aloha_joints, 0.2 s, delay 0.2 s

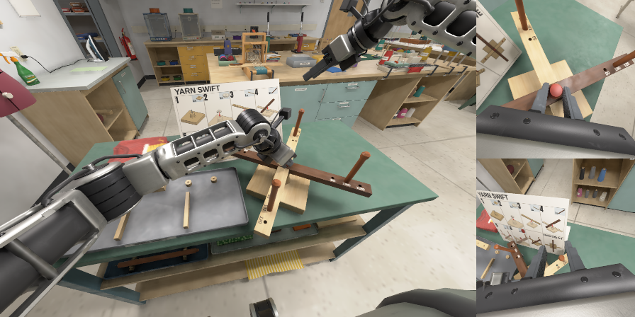R joints 112 63 -95 79 -74 64 -12, 587 -351 323, 60 32 -73, 47 -88 0, 36. L joints 69 -8 -76 75 -119 60 7, 444 -242 123, 20 -62 -76, -95 -31 0, 27. Torso joints 403. Base. Head -13 43. Camera 121 -18 462, 72 -16 -68, -22 -98 0
[1.212, -0.138, -1.322, 1.307, -2.076, 1.042, 0.117, 0.24, 1.959, 1.100, -1.662, 1.381, -1.292, 1.121, -0.212, 0.32, 0.403, 0.000, 0.000, 0.000, -0.219, 0.745]

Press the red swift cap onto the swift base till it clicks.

[1.213, -0.136, -1.321, 1.312, -2.075, 1.044, 0.119, 0.42, 1.959, 1.100, -1.662, 1.381, -1.292, 1.121, -0.212, 0.32, 0.403, 0.000, 0.000, 0.000, -0.218, 0.744]
